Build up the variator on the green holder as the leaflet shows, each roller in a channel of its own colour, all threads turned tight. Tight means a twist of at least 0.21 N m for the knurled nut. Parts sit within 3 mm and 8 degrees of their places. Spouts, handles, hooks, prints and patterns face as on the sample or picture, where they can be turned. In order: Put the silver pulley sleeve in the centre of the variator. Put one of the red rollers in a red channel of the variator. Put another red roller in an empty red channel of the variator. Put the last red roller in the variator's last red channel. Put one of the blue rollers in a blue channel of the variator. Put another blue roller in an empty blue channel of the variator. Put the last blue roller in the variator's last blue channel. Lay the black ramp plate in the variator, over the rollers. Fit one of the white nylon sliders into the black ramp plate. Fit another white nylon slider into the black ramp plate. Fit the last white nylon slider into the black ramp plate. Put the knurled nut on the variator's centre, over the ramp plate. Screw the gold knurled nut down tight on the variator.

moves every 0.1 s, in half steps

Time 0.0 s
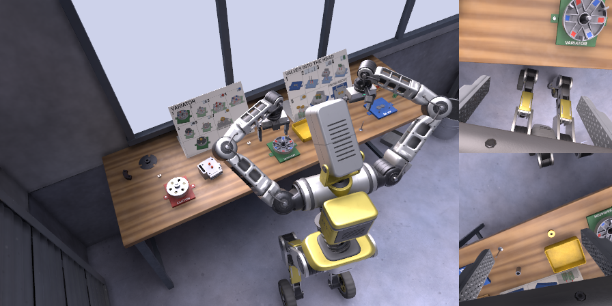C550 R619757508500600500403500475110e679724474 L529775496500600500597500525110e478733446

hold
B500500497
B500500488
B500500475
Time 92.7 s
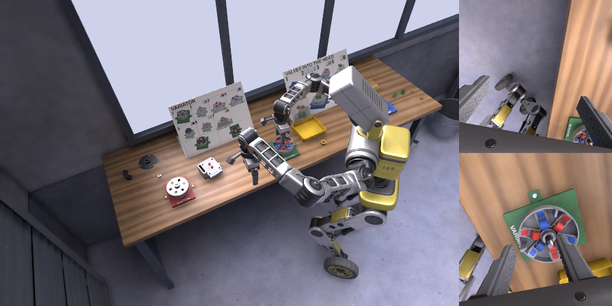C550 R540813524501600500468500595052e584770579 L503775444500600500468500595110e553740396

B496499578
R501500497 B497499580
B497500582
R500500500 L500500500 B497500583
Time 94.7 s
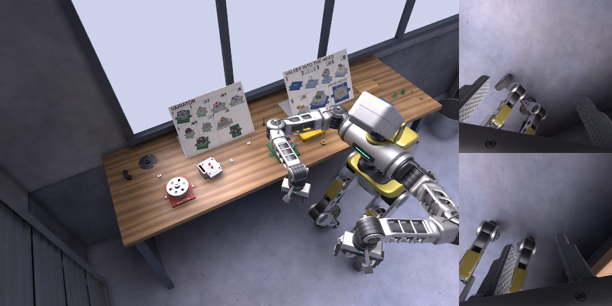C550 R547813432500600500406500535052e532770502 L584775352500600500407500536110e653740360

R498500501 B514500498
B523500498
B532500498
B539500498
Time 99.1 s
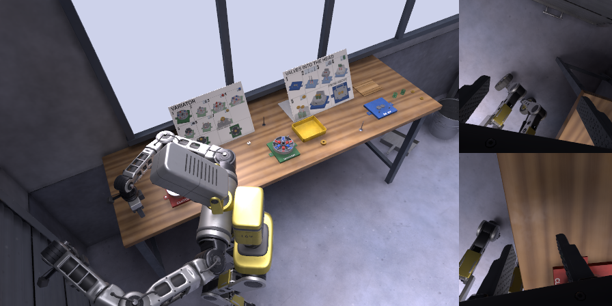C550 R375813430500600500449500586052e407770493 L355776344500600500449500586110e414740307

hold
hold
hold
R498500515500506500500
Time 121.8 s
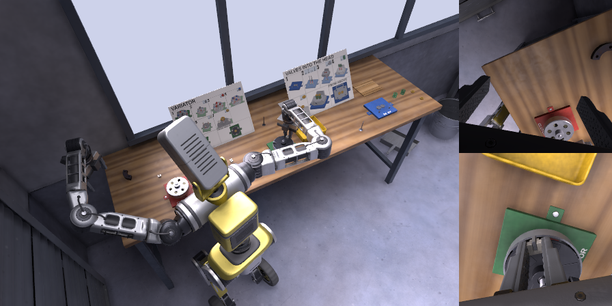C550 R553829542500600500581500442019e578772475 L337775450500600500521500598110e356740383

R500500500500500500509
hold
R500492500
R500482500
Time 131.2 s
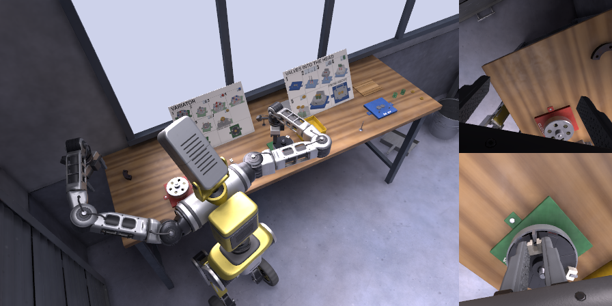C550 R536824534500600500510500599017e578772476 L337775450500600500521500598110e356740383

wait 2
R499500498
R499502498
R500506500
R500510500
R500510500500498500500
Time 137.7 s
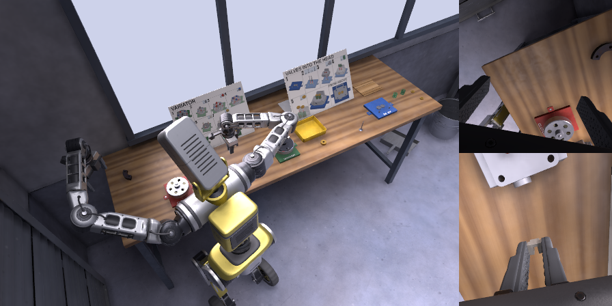C550 R477820518500600500456500590017e548777518 L337775450500600500521500598110e356740383

R559458527500538500500
R585480532500556500500
R603494531500568500500
R615500519499572498500e584490404
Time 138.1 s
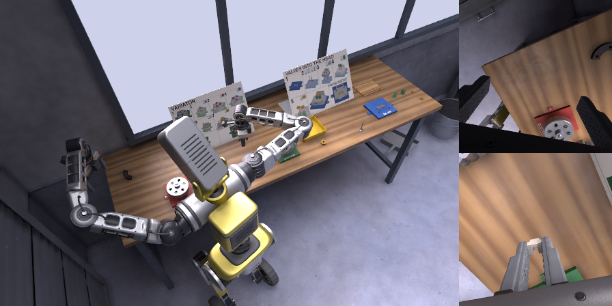C550 R497816525500600500499500600017e562773505 L337775450500600500521500598110e356740383

R619500507499572498500e575496396
R618500498500572500500e563498389
R619500495500572500500
R619502495501574497500
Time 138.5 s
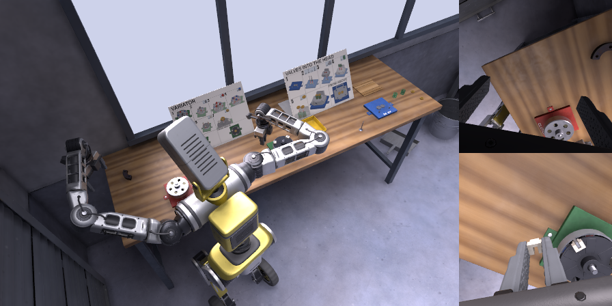C550 R522816524499600500551501586017e576772481 L337775450500600500521500598110e356740383

R619502495501572497500
R613502494499568498500e518496410
R605504495500564500500e509502427
R582510497500550500500e504502449
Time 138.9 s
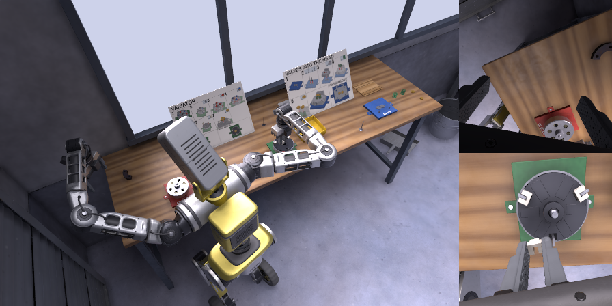C550 R546817523499600500586501551017e580771462 L337775450500600500521500598110e356740383

R556520499501534497500e502502468
R528526499501516497500
R509528499500506500500
R502524499
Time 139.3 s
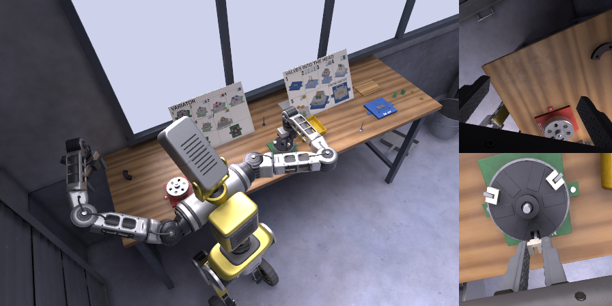C550 R551822523500600500591500541017e581772457 L337775450500600500521500598110e356740383

R500516500
hold
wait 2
R500502500
hold
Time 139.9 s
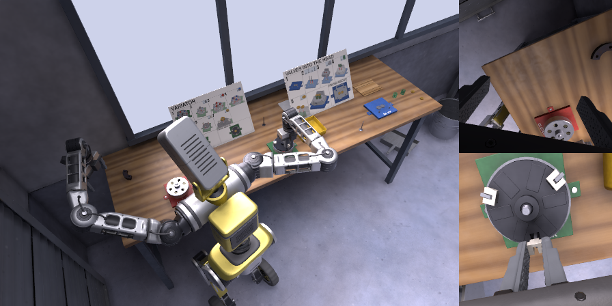C550 R551824523500600500591500541017e581772457 L337775450500600500521500598110e356740383

R500506500
R500510500
R500510500
R500508500
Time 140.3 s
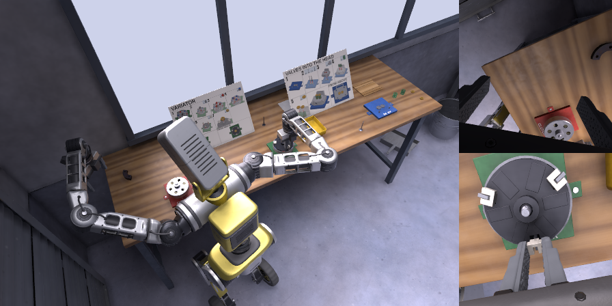C550 R551826523500600500591500541017e581772457 L337775450500600500521500598110e356740383

R500508500
R500510500
R500510500
R500512500
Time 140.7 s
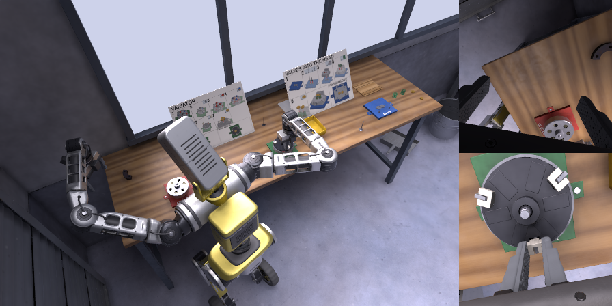C550 R551828523500600500591500541017e581772457 L337775450500600500521500598110e356740383

R500510500
hold
hold
R500500500500500500510
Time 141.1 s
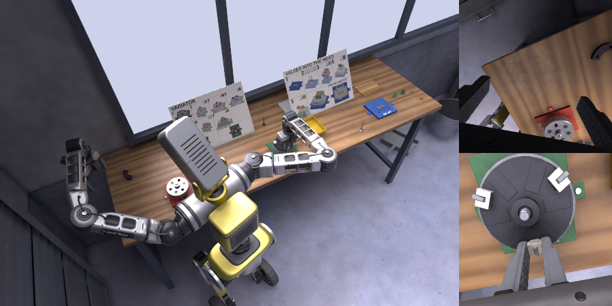C550 R551829523500600500591500541017e581772457 L337775450500600500521500598110e356740383

R500500500500500500509
R500490500
R500478500
R502460499e501500497
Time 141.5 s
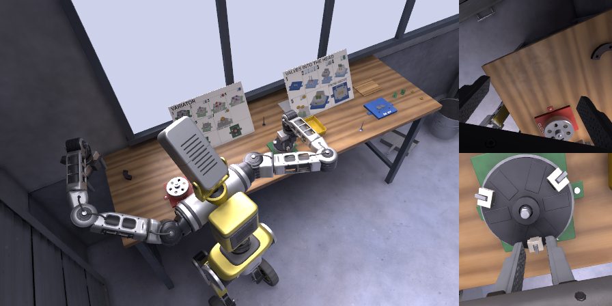C550 R551827523500600500591500541026e581771457 L337775450500600500521500598110e356740383

R505446501500500500504e500498500
R525448510e499492503
R549460519499500498507e500496504
R580478531e500496507
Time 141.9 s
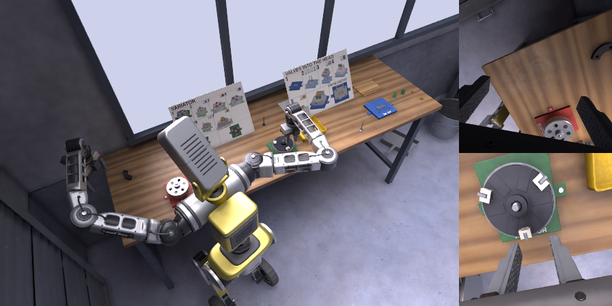C550 R557816524500600500591500541036e581771457 L337775450500600500521500598110e356740383

R603492538500500500506e499498514
R614498541e499500522
R615502542500500500506e498498532
R614504541e496496540
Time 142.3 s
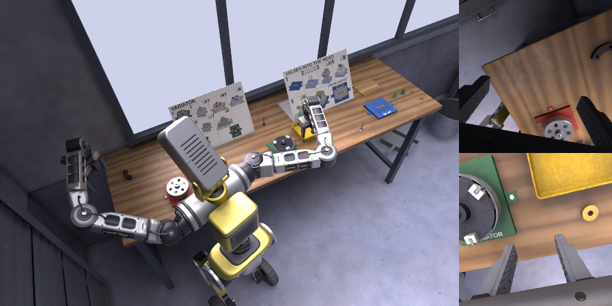C550 R580815533499600500591501541048e580770462 L337775450500600500521500598110e356740383

R607506540502500499503e495496545
R589516535e494504544
R569530526
R542548514
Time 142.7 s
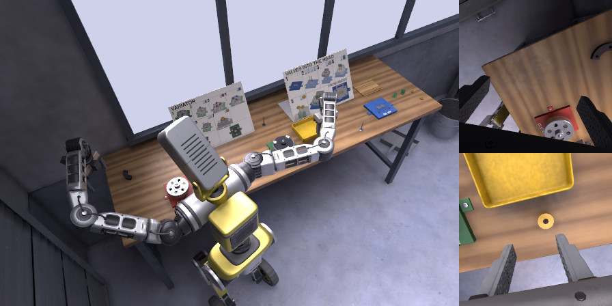C550 R599819539499600500591501541051e579771471 L337775450500600500521500598110e356740383

R519560507
R507564503
R501560502
R500544500
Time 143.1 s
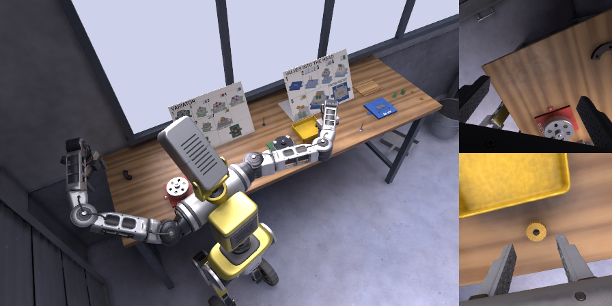C550 R602832540500600500591500541051e579774472 L337775450500600500521500598110e356740383

R500528500
R500512500
hold
hold
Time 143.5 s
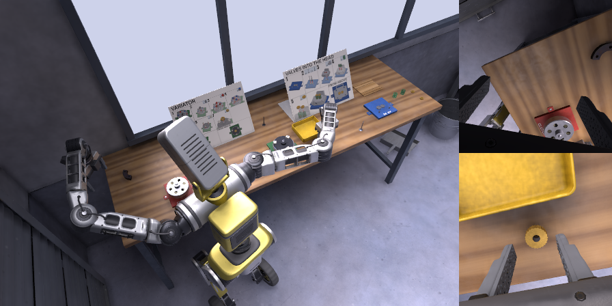C550 R602836540500600500591500541051e579774472 L337775450500600500521500598110e356740383

R500510500
R501520502
R501528502e499514505
R501530502e498516501
